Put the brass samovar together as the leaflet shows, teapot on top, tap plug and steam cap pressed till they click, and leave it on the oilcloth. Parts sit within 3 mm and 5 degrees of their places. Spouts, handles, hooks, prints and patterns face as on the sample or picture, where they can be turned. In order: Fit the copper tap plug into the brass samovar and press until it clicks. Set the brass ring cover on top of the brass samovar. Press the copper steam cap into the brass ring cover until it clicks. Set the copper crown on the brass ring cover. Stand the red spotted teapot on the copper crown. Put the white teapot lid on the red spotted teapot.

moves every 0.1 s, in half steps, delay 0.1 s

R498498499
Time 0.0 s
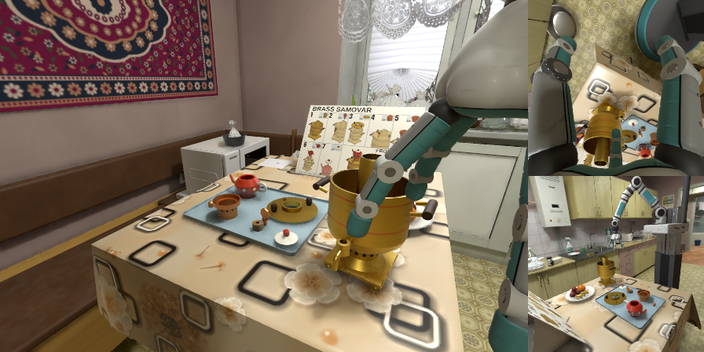C520 R540527287500600500439500579158t500410647i585472647m553573647r447573647l415472647e485379275

B501505497
B505517489
B509532478
B513544470
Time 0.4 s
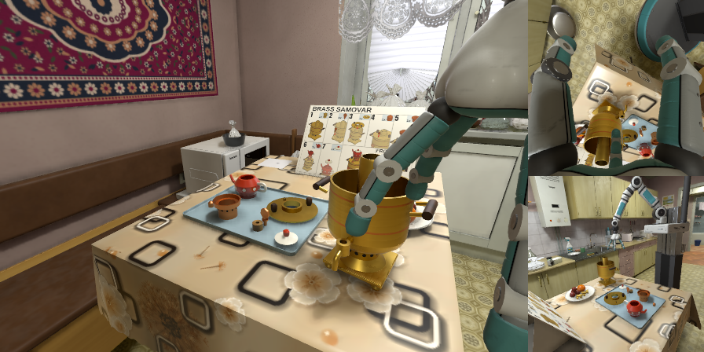C520 R538527289500600500442500581158t500410647i585472647m553573647r447573647l415472647e483379280

B515551467
B515551467
B513543471
B509530479
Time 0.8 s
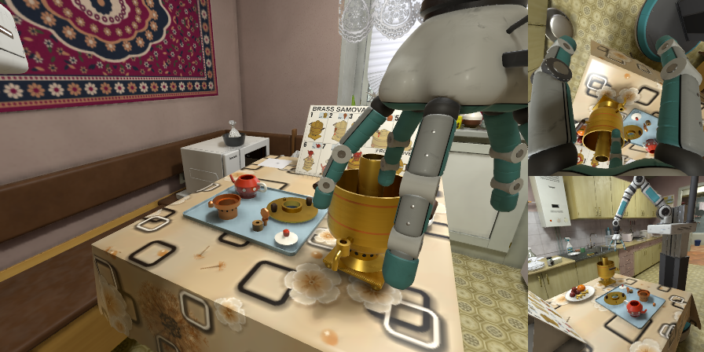C520 R533527300501600500450501586158t500410647i585472647m553573647r447573647l415472647e478379294

B504514490
hold
hold
hold
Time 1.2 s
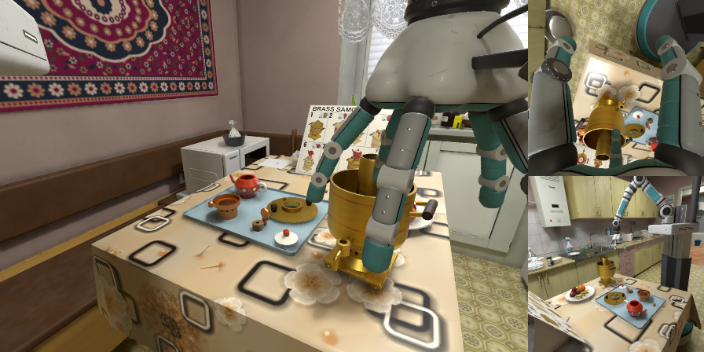C520 R533527299500600500451500587158t500410647i585472647m553573647r447573647l415472647e477379296

hold
hold
hold
hold
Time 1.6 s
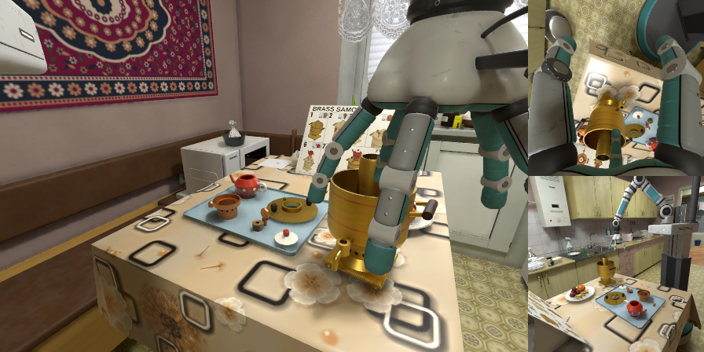C520 R533527300500600500451500587158t500410647i585472647m553573647r447573647l415472647e477379296

hold
R498500499
R498508499e500510500
R498522499e500524500
R498536499e500538500
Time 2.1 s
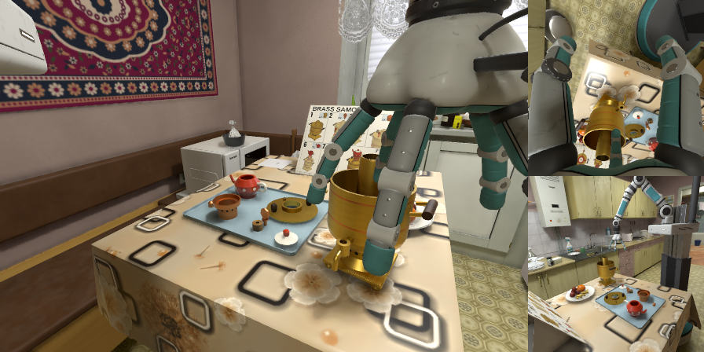C520 R533528300500600500451500587158t500410647i585472647m553573647r447573647l415472647e477381296

R498544499e502546501
R498554499e506550501
R498552499e506550501
R498544499e502546501
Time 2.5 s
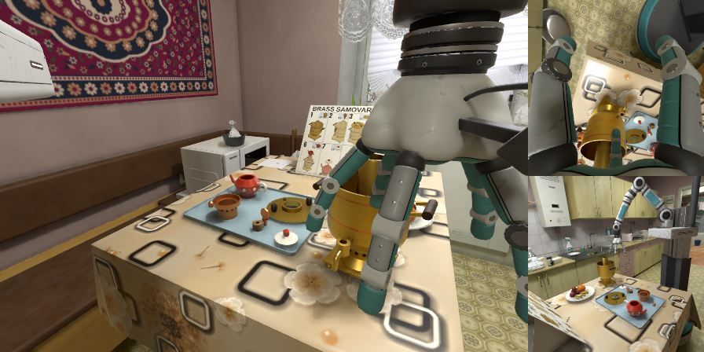C520 R533539300500600500451500587158t500410647i585472647m553573647r447573647l415472647e478392296

R498538499e498542499
R498538499e500542500
R498538499e500542500
R498540499e500542500
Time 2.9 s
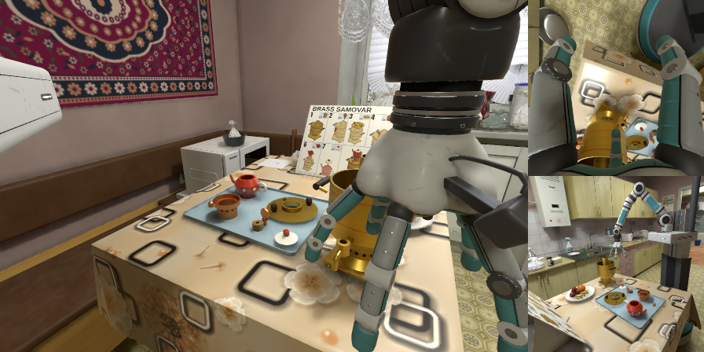C520 R533548300500600500451500587158t500410647i585472647m553573647r447573647l415472647e478401296

R498542499e502544501
R498540499e500542500
R498540499e500542500
R498538499e498540499
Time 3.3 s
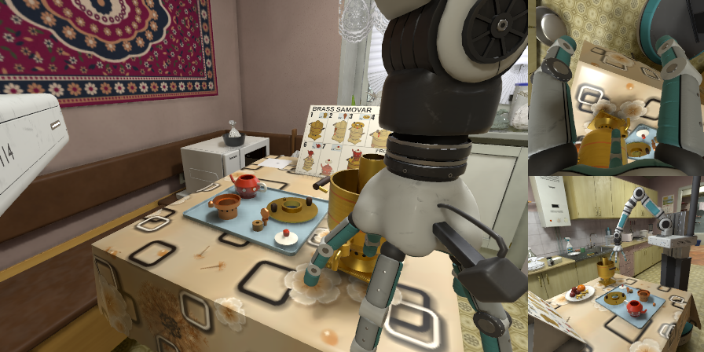C520 R533557300500600500451500587158t500410647i585472647m553573647r447573647l415472647e478410296

R498530499e494536499
R498518499e491526500
hold
hold
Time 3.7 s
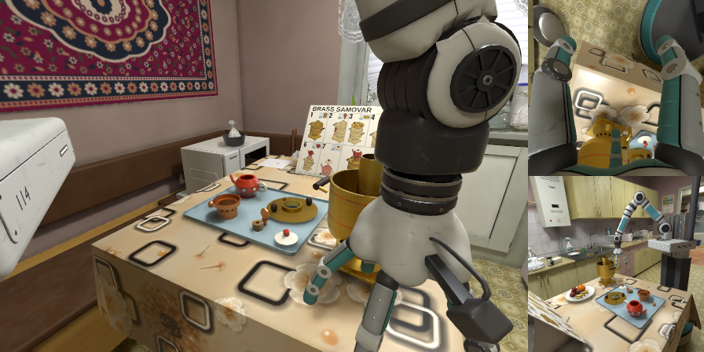C520 R533563300500600500451500587158t500410647i585472647m553573647r447573647l415472647e477415296

hold
hold
hold
R492490510500504500500t500503500i497501500m498498500r502498500l503501500
